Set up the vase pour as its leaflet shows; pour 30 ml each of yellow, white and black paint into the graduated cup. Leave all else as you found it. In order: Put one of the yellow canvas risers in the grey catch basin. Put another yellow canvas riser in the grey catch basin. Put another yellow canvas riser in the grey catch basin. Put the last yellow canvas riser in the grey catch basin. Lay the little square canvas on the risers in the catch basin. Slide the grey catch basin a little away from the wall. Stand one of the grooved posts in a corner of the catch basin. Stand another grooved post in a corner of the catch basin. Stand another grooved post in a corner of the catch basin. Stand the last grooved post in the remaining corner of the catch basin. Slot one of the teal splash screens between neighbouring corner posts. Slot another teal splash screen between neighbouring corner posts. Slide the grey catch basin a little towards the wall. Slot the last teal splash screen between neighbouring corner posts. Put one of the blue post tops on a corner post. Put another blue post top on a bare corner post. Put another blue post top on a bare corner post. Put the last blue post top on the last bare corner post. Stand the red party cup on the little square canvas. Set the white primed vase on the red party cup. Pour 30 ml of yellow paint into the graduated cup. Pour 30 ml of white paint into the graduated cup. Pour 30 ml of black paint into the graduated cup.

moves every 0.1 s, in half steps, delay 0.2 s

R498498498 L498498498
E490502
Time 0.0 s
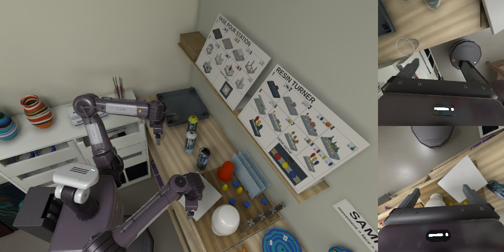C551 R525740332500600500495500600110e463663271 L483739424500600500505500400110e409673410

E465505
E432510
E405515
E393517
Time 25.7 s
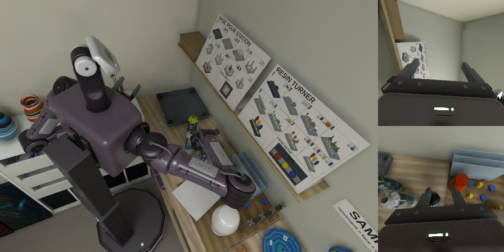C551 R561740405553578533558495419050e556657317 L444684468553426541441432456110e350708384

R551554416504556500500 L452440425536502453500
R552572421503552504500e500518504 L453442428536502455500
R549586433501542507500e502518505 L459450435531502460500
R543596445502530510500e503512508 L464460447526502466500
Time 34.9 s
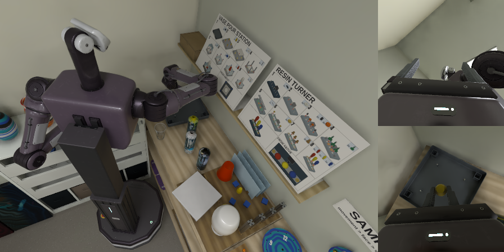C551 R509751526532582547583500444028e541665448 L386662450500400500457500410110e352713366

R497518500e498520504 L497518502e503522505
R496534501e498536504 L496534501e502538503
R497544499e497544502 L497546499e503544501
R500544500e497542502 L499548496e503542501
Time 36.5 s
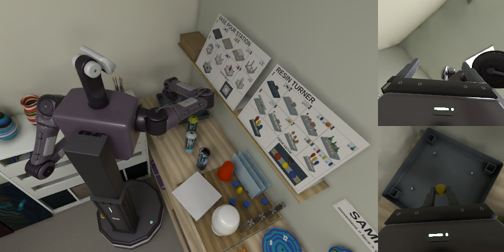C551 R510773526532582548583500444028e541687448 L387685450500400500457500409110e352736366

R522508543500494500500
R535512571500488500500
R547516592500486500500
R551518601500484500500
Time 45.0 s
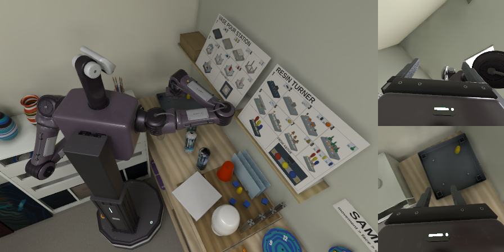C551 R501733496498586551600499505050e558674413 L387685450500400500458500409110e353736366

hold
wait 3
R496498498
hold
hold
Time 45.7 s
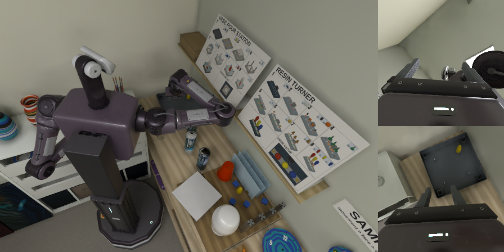C551 R501732495497586550600500506050e558674412 L387685450500400500458500409110e353736366

hold
B500500497
B499499490
B499498479
R499498496 B498498467
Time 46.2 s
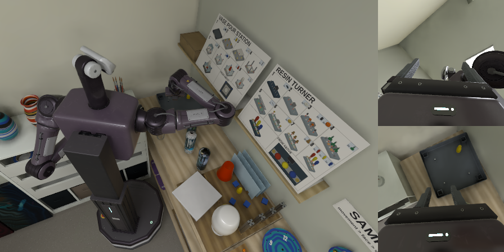C551 R501732495497586550600500506050e558674412 L387685450500400500457500410110e353736366

B498497456
B497496448
B497496440
B496496434
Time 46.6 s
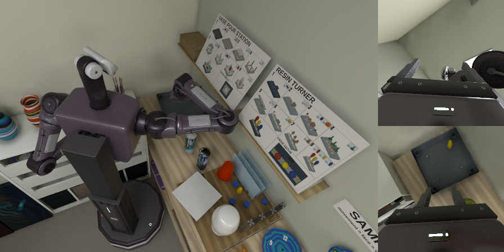C551 R512732486502586550600500497050e561674398 L394685453500400500449500414110e352736372

B496495429
B496495426
B495495423
B495495423
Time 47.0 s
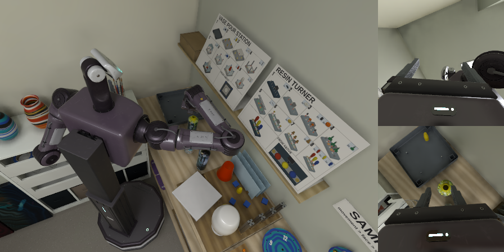C551 R531732465512586549597500477050e562674369 L409685456500400500433500426110e352736386

B496495425
B496495429
B496495434
B497496441
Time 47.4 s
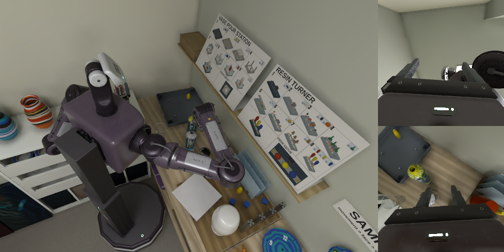C551 R549732436523586545589500455050e556674336 L428685455500400500417500444110e356736401

B498497449
B498497458
B498497468
B498498479
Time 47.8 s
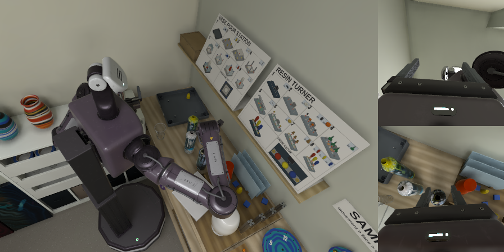C551 R557732410531586540579500439050e545674311 L442685452500400500408500460110e361736412

B499500490
hold
hold
hold
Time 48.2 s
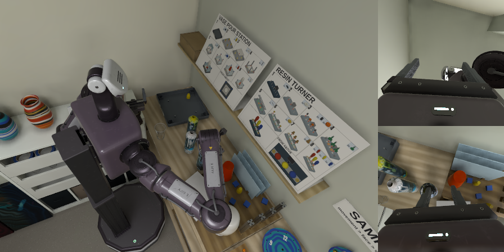C551 R559732400534586538575500433050e540674302 L447685450500400500406500467110e364736416

hold
hold
hold
hold
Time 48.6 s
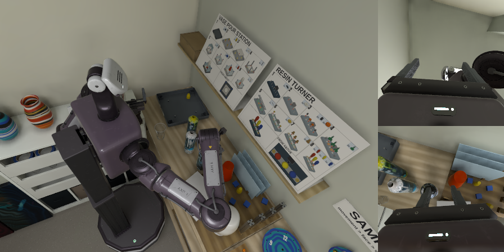C551 R559732401534586538575500433050e540674302 L447685451500400500406500467110e363736416

hold
R512514490500494500500
R530532479500486500500
R551550464502476500500
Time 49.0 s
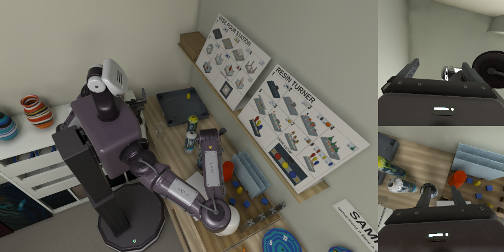C551 R559733401533586538575500434050e540674302 L447685450500400500406500467110e363736416

R567562455502470500500
R576570448502466498500
R578572448504466499500
R576572450504466499500
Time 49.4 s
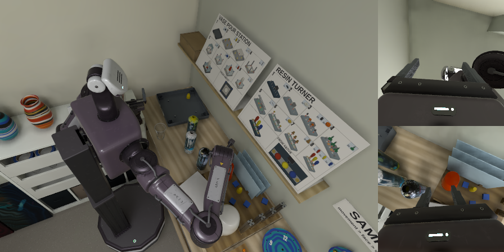C551 R572745392525586544586501449050e533679293 L447685450500400500406500467110e363736416

R576574450505466497500
R574572450507466497500
R572570449507466497500
R562564456505472497500
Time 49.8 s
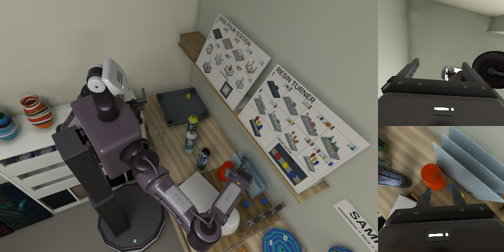C551 R590762381513584552596502473050e531680291 L447685450500400500406500467110e364736416

R550556466505478497500
R528546480503488496500
R507534493e515502519
R496516497e505496509
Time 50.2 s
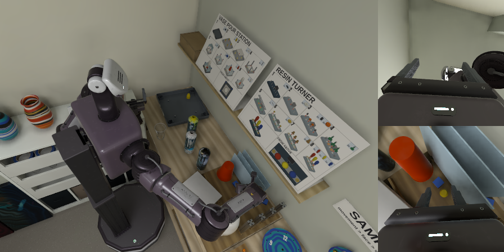C551 R603776372503582557600501493050e539683300 L447685450500400500406500467110e363736416

Re504500503
R498498500500500500500
hold
hold
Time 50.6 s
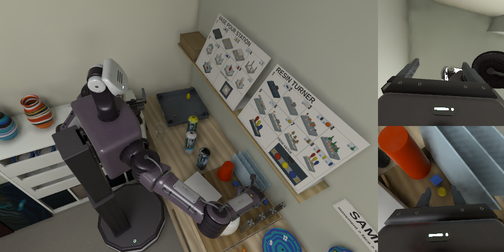C551 R603779372504582557600500494050e540684302 L447685450500400500406500467110e363736416

hold
R496498499
hold
hold
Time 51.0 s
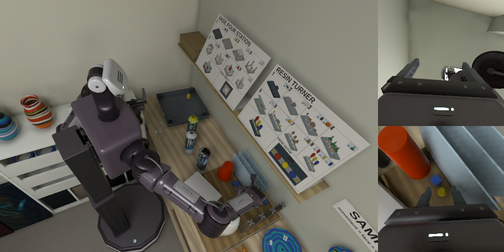C551 R603780372503582557600500494050e540684302 L447685450500400500406500467110e363736416

hold
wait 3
R498512502
R500528502
R500536500
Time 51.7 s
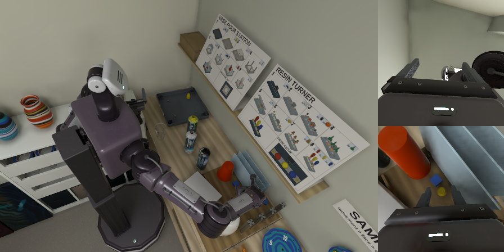C551 R603780372503582557600500494050e540684302 L447685450500400500406500467110e363736416

R498538500
R496532499498500498500
R498522502
R498510502
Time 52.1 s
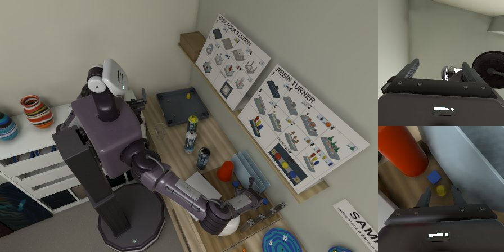C551 R604789372503582557600500494050e542686305 L447685450500400500406500467110e363736416

hold
hold
R496496499500500500460
R496498499500500500460
R498498500500500500460
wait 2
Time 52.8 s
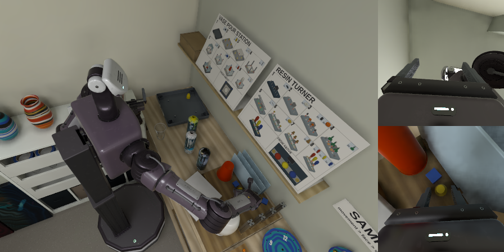C551 R603791372504582557600500494050e543688306 L447685450500400500406500467110e363736416

R498496502500500500461
hold
hold
R496498499
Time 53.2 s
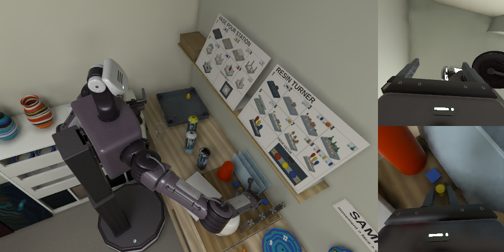C551 R604791372503582557600500494029e543688306 L447685450500400500406500467110e363736416

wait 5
R498480500
R496462501
R489450506
R478444510
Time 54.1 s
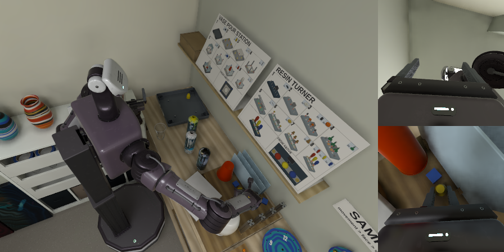C551 R604789372504582557600500494029e542687306 L447685450500400500406500467110e363736416

R462424518500498500500
R449406528
R441400537
R437402546500500500500
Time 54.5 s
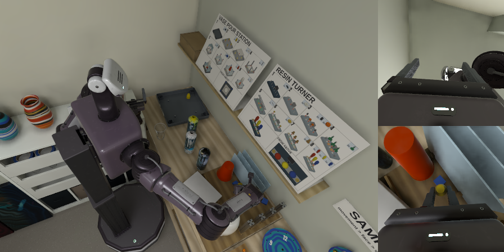C551 R599776374504582557600500494029e538683299 L447685450500400500406500467110e363736416

R435412560500504500500
R435426572500506498500
R435440584500508498500
R436450590500510498500
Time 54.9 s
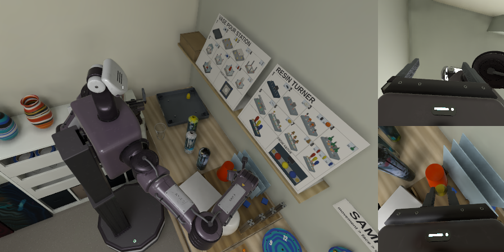C551 R586756384505582557600499493029e532680292 L447685450500400500406500467110e364736416

R433456594500510498500
R431458594500508498500e541484548 Le498500502
R427456593500504500500
R426456587
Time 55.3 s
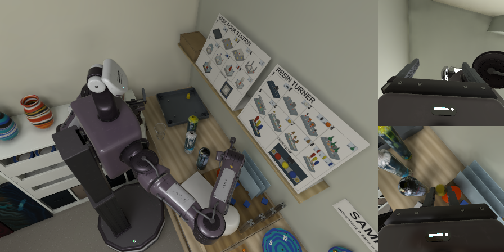C551 R572744403510582556599497486029e536679296 L447685450500400500406500467110e364736416

R432462576501498504500
R441466561501496504500
R456474543500496502500
R471482527500496502500
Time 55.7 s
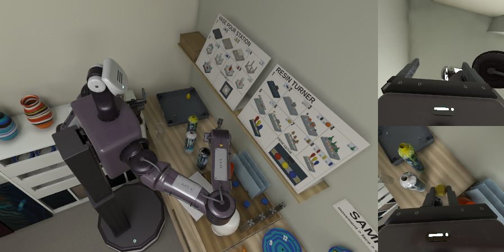C551 R557735423510582556599498485029e545675310 L447685450500400500406500467110e363736416

R485490514
hold
hold
hold
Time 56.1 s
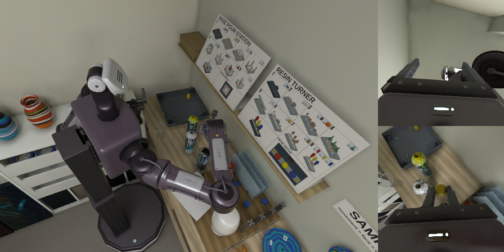C551 R550731430507583556599500487029e548673317 L447685450500400500406500467110e363736416

hold
B500500503
B500501510
B501502521
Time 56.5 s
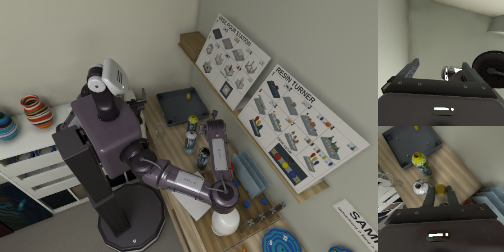C551 R550731429507582556599500487029e548673317 L447685450500400500406500467110e363736416

R496498501 B502502533
B502503543
B502504552
B502505560
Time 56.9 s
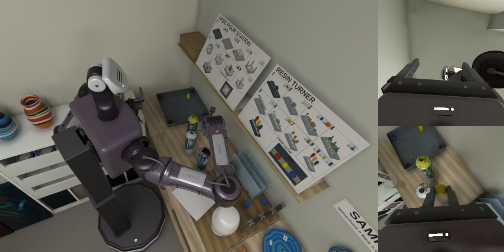C551 R547731437504582557600500493029e552673325 L443685452500400500408500461110e361736413

B502505567
B502505571
B502506574
B502506576
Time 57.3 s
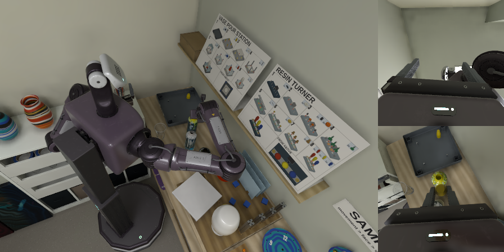C551 R534731460494582556599500511029e559673350 L429685455500400500416500445110e356736402

B503506577
B503505575
B502505571
B502505566
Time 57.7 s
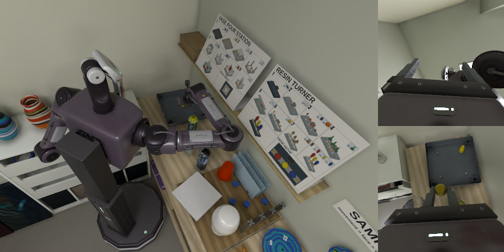C551 R511731484481582553594500534029e561673383 L410685455500400500432500427110e351736386

B502505560
B502504552
B501503543
B501502533
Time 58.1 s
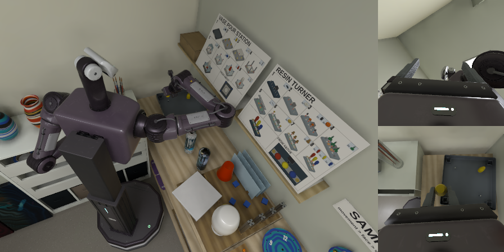C551 R487731501470583548585500553029e557673412 L394685452500400500448500415110e351736372

B501501522
B501501511
hold
hold
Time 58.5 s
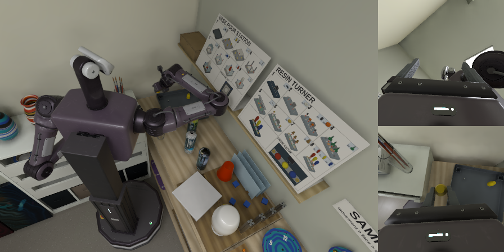C551 R473731507465583545579500562029e552673427 L386685448500400500458500409110e352736365

hold
hold
hold
R504516512
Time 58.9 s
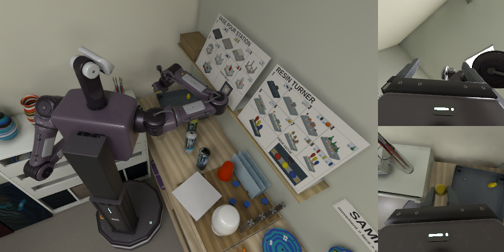C551 R473731508465582544579500562029e552673427 L386685448500400500458500409110e352736364

R510536529
R518560548500502500500
R525576561
R528586566
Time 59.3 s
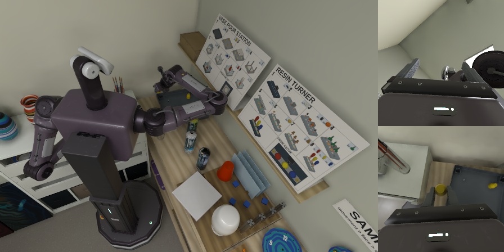C551 R474737512465583544579500562029e551674429 L386685448500400500458500409110e352736365

R528588568503502501500
R528588568
R528588568e466528550
R528586568500502500500
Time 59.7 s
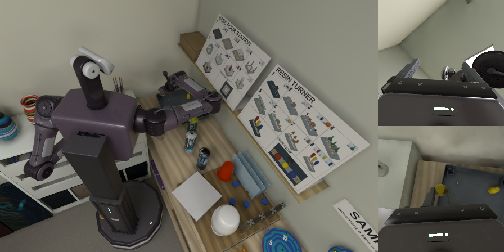C551 R481757528465583545579500561029e548681436 L386685449500400500458500409110e352736364

R525582565
R521574551502502499500
R515562536
R507546517
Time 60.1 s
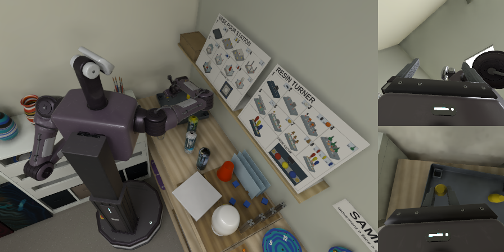C551 R487776543466583544580501560029e540688447 L386685449500400500458500409110e352736364

R501532504
R500514500
hold
R499498498
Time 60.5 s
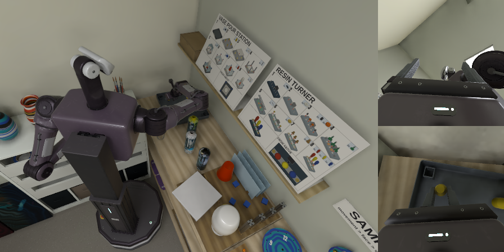C551 R489786546466582545580500560029e534694451 L386685448500400500458500409110e351736364

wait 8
R501496497
hold
R499498498
hold
hold
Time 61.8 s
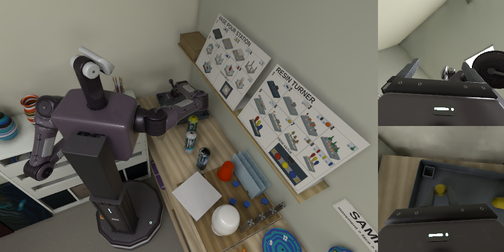C551 R489786547466582545580500560029e534694451 L386685448500400500458500409110e351736364

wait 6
R499500498500502500500
R501504497
R501508497
R499510498
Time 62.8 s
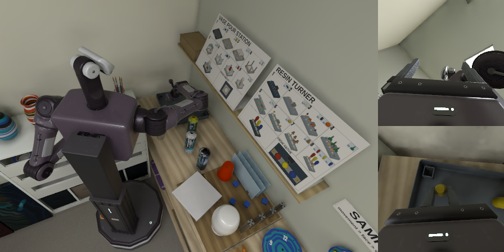C551 R489786547467582546581500559029e534694451 L386685448500400500458500409110e351736364

R499510498
R499508498
R498508497
R498510497
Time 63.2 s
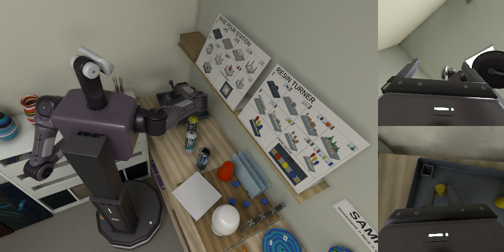C551 R489789547466582546581500559029e534695451 L386685448500400500458500409110e351736364

R499510498
R499508498
R499506498
hold
